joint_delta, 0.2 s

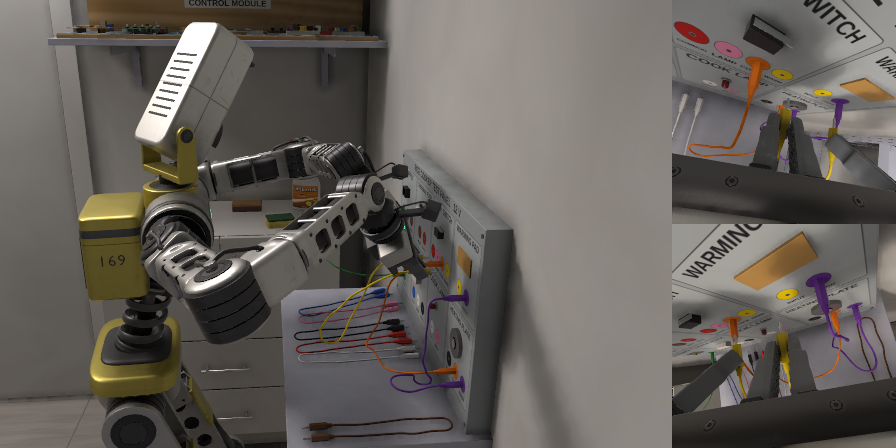R joints 132 77 -112 121 -87 63 -119, 456 -268 276, 60 28 -75, -11 -90 -42, 11. L joints 101 -4 -79 84 67 -75 92, 470 -186 275, 52 -41 -75, -11 -90 42, 11. Torso joints 420. Base. Camera 91 -1164 685, 22 92 -32, 97 -23 1

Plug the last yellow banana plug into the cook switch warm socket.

R455493482489455446502489 L469498480487473528494489 B500500500
